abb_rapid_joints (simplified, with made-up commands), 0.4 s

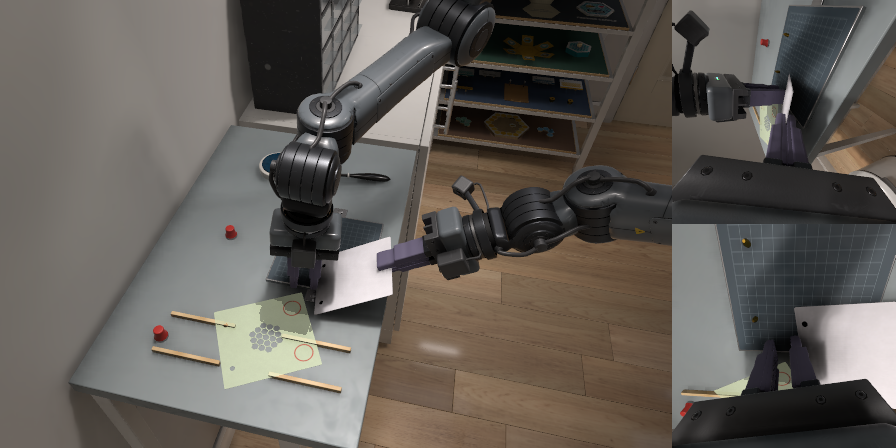R joints 2 6 -27 88 -29 -83 -12, 386 -86 19, 7 -3 -100, -92 37 -7, 19. L joints -24 11 -57 93 37 -3 89, 273 -40 61, 83 -33 -45, -42 17 -89, 0. Torso joints 678. Base. Camera 498 385 641, -23 -65 -72, -94 33 0
T_ROB_R: MoveAbsJ [1.6,6.4,-27.4,88.1,-29.0,-83.0,-11.5], v10, fine, tool0;
T_ROB_R: g_MoveTo 19.5;
T_ROB_L: MoveAbsJ [-24.5,11.0,-56.6,93.5,36.9,-3.2,89.2], v10, fine, tool0;
T_ROB_L: g_MoveTo 0.0;
Set_torso [678.4];
Set_base [0.0,0.0,0.0];

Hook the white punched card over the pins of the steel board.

T_ROB_R: MoveAbsJ [1.7,6.0,-26.5,88.5,-29.5,-83.8,-12.0], v20, fine, tool0;
T_ROB_R: g_MoveTo 19.6;
T_ROB_L: MoveAbsJ [-25.1,11.3,-56.8,95.3,37.4,-3.8,88.2], v30, fine, tool0;
